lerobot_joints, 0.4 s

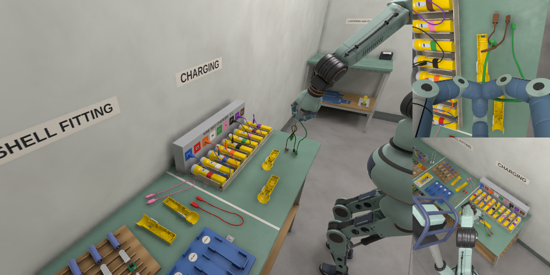R joints -42 8 116 -36 48 -85, 377 219 243, 33 -18 -93, -80 47 -37, 0, tips 0 -5 133, 7 3 131, -7 2 131. Torso joints 268. Base. Camera 194 1087 679, 52 -67 -53, -81 -59 -4
{"j1.pos": -41.8, "j2.pos": 7.6, "j3.pos": 115.8, "j4.pos": -36.0, "j5.pos": 48.4, "j6.pos": -84.8, "grip.pos": 0, "thumb_x.pos": 0.0, "thumb_y.pos": -5.5, "thumb_z.pos": 132.9, "index_x.pos": 7.1, "index_y.pos": 3.3, "index_z.pos": 131.2, "middle_x.pos": -7.1, "middle_y.pos": 2.4, "middle_z.pos": 131.4, "t1.pos": 268.1, "forward.pos": 0.0, "left.pos": 0.0, "turn_left.pos": 0.0}

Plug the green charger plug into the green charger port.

{"j1.pos": -40.3, "j2.pos": 7.1, "j3.pos": 102.6, "j4.pos": -30.4, "j5.pos": 58.8, "j6.pos": -97.4, "grip.pos": 0, "thumb_x.pos": 0.0, "thumb_y.pos": 3.3, "thumb_z.pos": 124.8, "index_x.pos": -4.6, "index_y.pos": -2.2, "index_z.pos": 122.4, "middle_x.pos": 5.9, "middle_y.pos": -3.7, "middle_z.pos": 121.2, "t1.pos": 268.0, "forward.pos": 0.0, "left.pos": 0.1, "turn_left.pos": 0.0}
